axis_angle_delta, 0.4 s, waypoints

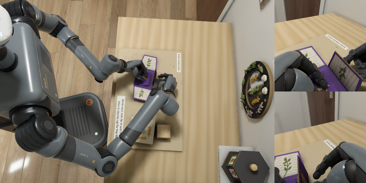R 579 -28 36, -31 56 -77, 87 49 1, 0, tips 17 36 123, 24 56 125, 6 44 75, -13 40 67. L 504 5 33, 36 -57 -74, -68 -70 20, 0, tips 17 -36 123, 24 -57 125, 6 -44 75, -13 -40 66. Base. Camera 349 -399 1181, 9 28 -96, 97 -26 1

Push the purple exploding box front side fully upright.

right position: 0.3 -0.1 0.1; rotation: -0.25 0.88 0.40 0.4; thumb: 0.0 0.0 0.0; index: 0.0 0.0 0.0; middle: 0.0 0.0 0.0; ring: 0.0 0.0 0.0
left position: 0.0 0.0 -0.2; rotation: 0.24 0.97 0.00 0.5; gripper: 0.0; thumb: 0.0 0.0 0.0; index: 0.0 -0.1 0.0; middle: 0.0 0.0 0.0; ring: 0.0 0.0 0.0
base: 0.0 0.0 0.1
